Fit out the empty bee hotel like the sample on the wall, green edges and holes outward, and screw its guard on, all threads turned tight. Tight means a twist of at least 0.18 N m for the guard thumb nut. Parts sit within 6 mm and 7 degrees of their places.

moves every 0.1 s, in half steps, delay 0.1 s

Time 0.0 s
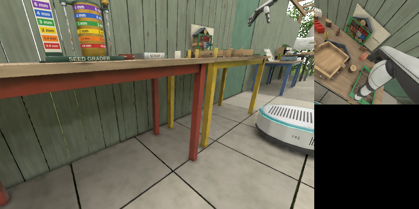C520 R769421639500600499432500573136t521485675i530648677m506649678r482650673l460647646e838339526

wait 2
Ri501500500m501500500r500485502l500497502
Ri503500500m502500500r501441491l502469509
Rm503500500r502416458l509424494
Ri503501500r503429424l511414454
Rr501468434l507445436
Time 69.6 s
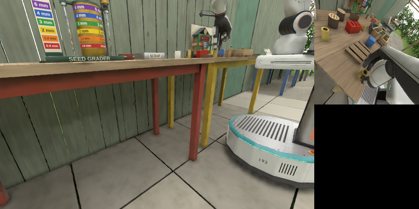C520 R614485512501600499561500579031t521540677i534594678m509592678r486557594l470556585e688372480

Rt500504500i500496500m500495500
Rt500504500i500496500m500495500
Rt499500500i500496500m500499500
Ri500496501m500501500
Rt500500499i500496500
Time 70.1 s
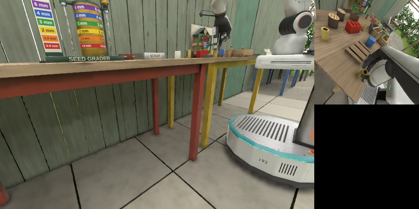C520 R614485512501600499561500579022t522544677i534588678m509586678r486557594l470556585e688372480

Rt500502500i499500500m500499500
Rt501513497i499496498m500494498r500500498l500500498
Rt502521494i498493497m499490496r500500496l500500496
R502494501t502522493i498490496m499489495r500500496l501500496
R503472502i498489497r500500496l501501496
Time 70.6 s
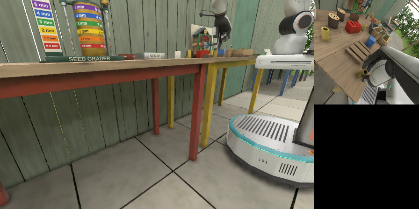C520 R614485512501600499561500579019t521546677i534586678m509586678r486557592l470556583e688372480

R505446506500498500500r500500496l501501496
R512422521502494501500r500500496
R521414537500488500500t502523493i498488496m500488495r500501496l500501497
R532424559500482500500t502526491i498486495m500487494r500501496l500501497
R541440578501476498500t502529490i498485495m499486494r499501496l500501497
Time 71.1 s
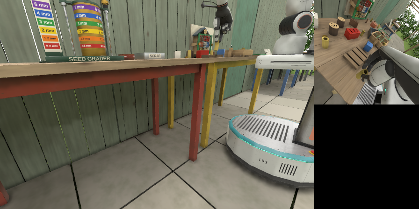C520 R616470516500600499557501582018t521546676i534586678m509586678r486557586l470557577e698370480

R547460590501472498500r499501496l500501497
R549474593503470500500
R551488597504470501500r500502498l500501498
R554496597504468501500
R559498593503468500500
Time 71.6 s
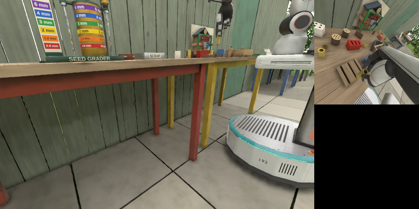C520 R627460540500600499534501594017t521547676i534585678m508586678r486558580l469559573e716368479

R564498587503468500500t503528490i497486495r499502499
R572500582504466501500
R578500577504466501500
R584500569504468501500
R588500562504468501500
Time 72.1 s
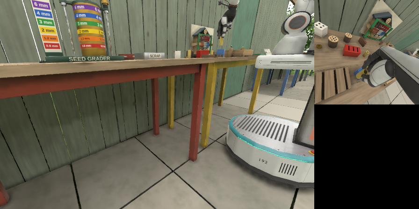C520 R645460563500600498502502600017t521547676i534585678m508586678r485561579l469559572e728369469

R585500550504470501500
R580500539503474500500
R576500531503478500500
R576502527503478500500
R574500523503478500500
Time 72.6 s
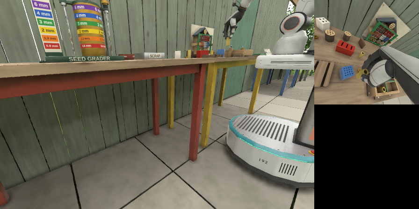C520 R666460576499600499475501597017t521547676i534585678m508586678r485561579l469559572e727371457

R571500521501480498500
R569502520501482498500
R571502518501480498500
R574502520501478498500
R580504522500476497500
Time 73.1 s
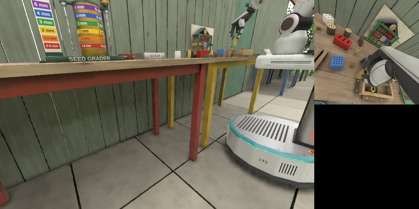C520 R685460582499600500457499590017t521547676i534585678m508586678r485561579l469559572e719371455

R578506521500476497500
R566510517500480500500
R550510513500486500500
R523506506
R506502502500498497500
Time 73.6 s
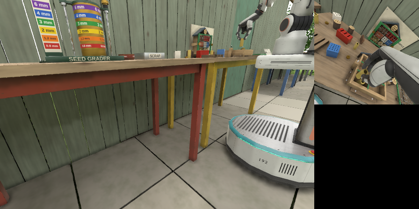C520 R703462587498600501441498580017t521547676i534585678m508586678r485561579l469559572e714369465

Rt503526491
Rt502519494i498489496m500490496
hold
hold
R497500498
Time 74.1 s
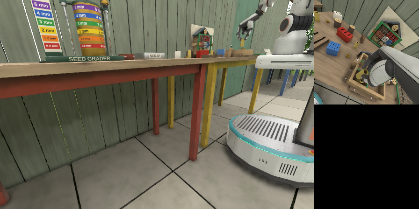C520 R704462587499600500440499580018t521546676i534585678m509586678r485561579l469559572e714369466

hold
hold
hold
R501504498499498502500
R501510498
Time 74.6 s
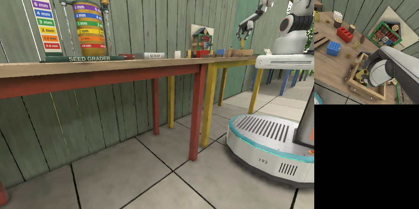C520 R704462587499600500440499580018t521546676i534585678m509586678r485561579l469559572e714369465

R501514498
R500516500
R503518502
R505520503
R503520502
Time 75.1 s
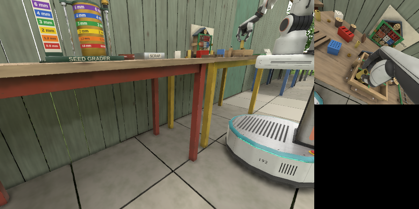C520 R704466587498600500439499579018t521546676i534585678m509586678r485561579l469559572e714368467

R502518501
R501510498
hold
hold
hold
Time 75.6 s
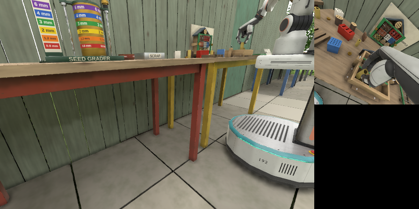C520 R705470587498600500439499579018t521546676i534585678m509586678r485561579l469559572e715368469

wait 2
R500518497
R501538496
R502550494t503521493i497488496
R503544495t503520494i497489496
R502534497
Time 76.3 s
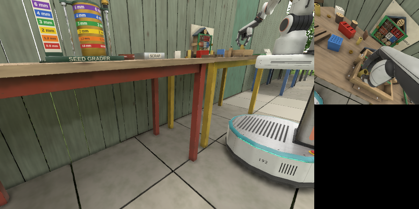C520 R705476586498600500439499579018t521546676i534585678m509585678r485561579l469559572e715368472

R500522497502500501500
Rt502520494
hold
R500502500
Rt502523493i498487496m500489496
Rt502519495i498490497m500492497
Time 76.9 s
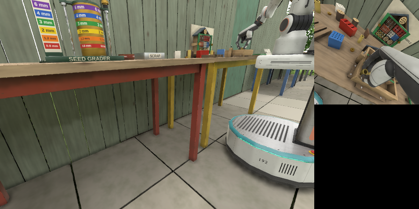C520 R705481586498600500439499579018t521546676i533585678m509585678r485561579l469559572e715368474

Rt500506499i499497499m500497499
R498500499t500499500i500501500m499500500
Rt500499500i500501500m500501500
R501496498t500498500i500501500m500502500
R501478498t500497500i500502500m500502500
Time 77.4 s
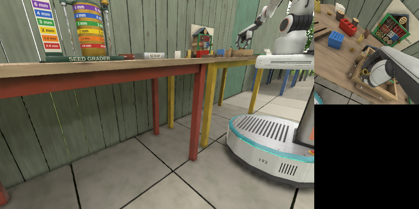C520 R705481586498600500439499579021t521545677i534587678m508587678r485561579l469559572e715368474

R496456499500502500500t500494499i500506499m500506499r500499502l500499502
R473442496500508500500t500491500i500510500m500510500
R447440492500514500500t500493500i500508500m500508500r500497508l501497507
R432456489500520500500t500497500r500498506l501499504
R428472488500522500500l501498508
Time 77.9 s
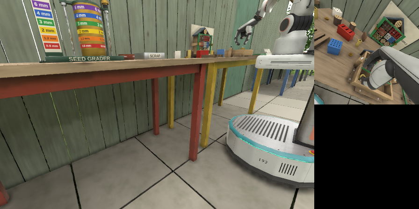C520 R699471585498600500444499583039t521536677i534596678m509597678r486559583l469558575e715369465

R426480487500520500500r500500503l501499506
R428484488502520501500r500500503
R432490489502520501500r500500503
R432492489500520503500r500500503l501500501
R429492489499520502500r500500503
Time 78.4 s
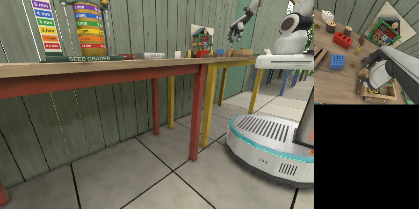C520 R680466582500600501461499592040t521535676i534597678m509597678r486558590l469556584e721370457

R431494490499520502500r500500503
R429496489500520503500
R423498487502522501500
R417498486502524501500
R412498486499524502500
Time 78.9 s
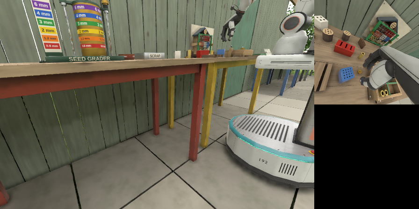C520 R661464578500600500480500598040t521535676i534597678m509597678r486558593l470556584e726369464

R401498484499528502500
R394500484499530502500
R391500481499530502500
R392502483499530502500
R395500482499530502500
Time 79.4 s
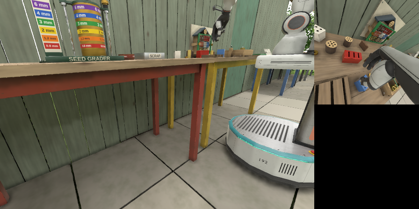C520 R634464574500600500507500600040t521535676i534597678m509597678r486558593l470556584e714368480

R397502483499528502500
R399504483499528502500
R399506483497528500500
R403508485497528500500
R409512487499526502500
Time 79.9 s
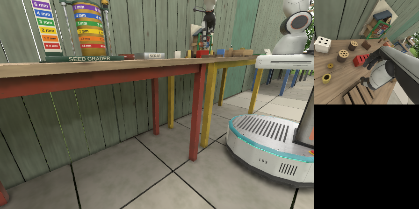C520 R605465569501600500535500594040t521535676i534597678m509597678r486558593l470556584e688373492

R413516485499524502500
R417522486498524503500
R422530489498522503500
R440538492499518502500
R460544494499512502500
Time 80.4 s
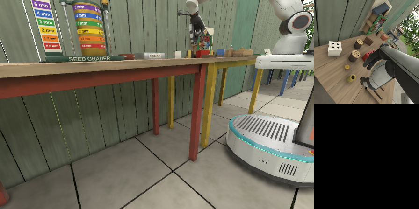C520 R581470565501600499556500583040t521535676i534597678m509597678r486558593l470556584e662389499

R481534499
R497514500
hold
hold
hold
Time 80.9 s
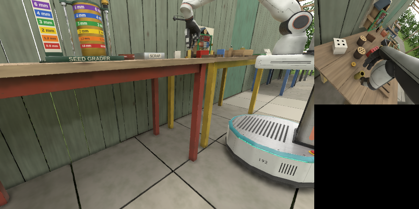C520 R575478564500600499561501579040t521535676i534597678m509597678r486558593l470556584e655396501

R502498501
R502500501
R503514502500502500500
R504528501
R504534501
R503526500
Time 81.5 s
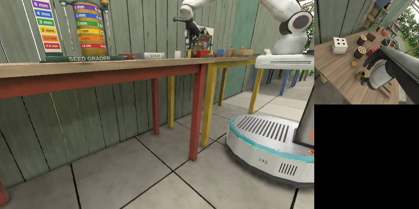C520 R575481565500600499561501579040t521535676i534597678m509597678r486558593l470556584e654397501

R503514500
hold
hold
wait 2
R503496502
hold
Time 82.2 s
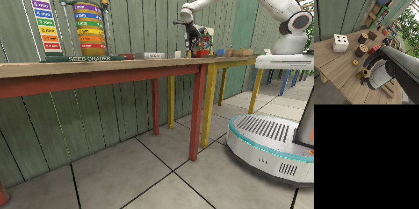C520 R575485565500600499561501579040t521535676i534597678m509597678r486558593l470556584e654397501

R504496501
hold
hold
hold
Rt500504500i500495500m500495500
hold
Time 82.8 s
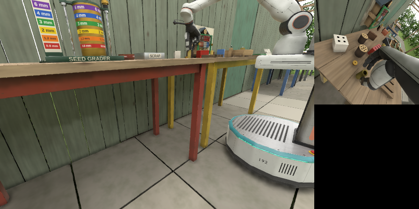C520 R576485565500600499561501579040t521536676i534597678m509597678r486558593l470556584e654397501

Rt500504500m500495500
Rt500503500i500495500m500495500
Rt500503500m500495500
Rt500503500i500495500m500495500
Rt500504500i500495500m500495500
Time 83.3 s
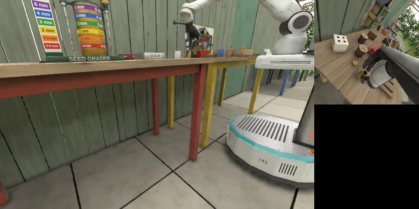C520 R576485565500600499561501579026t521541676i534589678m508588678r486558593l470556584e654397501

Ri500495500m500495500
Rt500500501i500495500m500498500
Rt500501500i500499500
Rt501513496i499496498m500495497r500500498l500500499
Rt502524492i498492496m500490495r500500496l501500496
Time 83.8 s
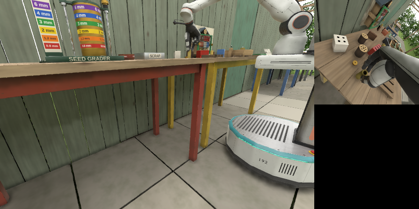C520 R576484565500600499561501579021t521542677i534584678m508585679r486558593l470556584e654397501

Rt502522493r500500496
Ri498490497m500489496r500500496l501501496
R504484501i498489497r500500496l501501496
R507456500r500501496
R522430503500494500500t501520494m499489495r500501496l500501497
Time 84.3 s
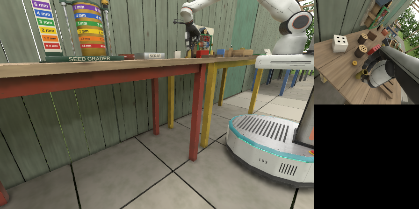C520 R576483565500600499561501579018t522545676i533585678m509584678r486557587l470557578e654397501

R545418510500488500500t501521494m499488495r500501496l500501497
R570424515500482500500t502523493i498488496m499488494r500501496l500501497
R589436519500478500500t502526492i498487496m499487494r500501496l500501497
R600454522500476500500t502528490i498486495m499486493r499501497
R603468524501474498500r499502498l500501498
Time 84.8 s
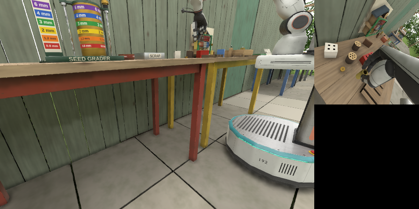C520 R592464568500600499548501588017t522545676i534584678m508584678r486559581l469558573e671382497

R608478525501472498500l500501499
R610484524501472498500r500502499
R610488524501472498500
R609494523501472498500
R610496524500472500500
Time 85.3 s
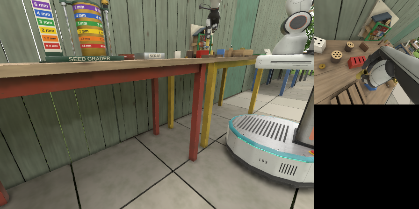C520 R618460575500600499525501597017t522545676i534584678m508584678r486561579l469559572e700370489

R612498525500472500500
R612498525503474500500
R610498524503474500500
R609498523501472498500
R609498523501472498500
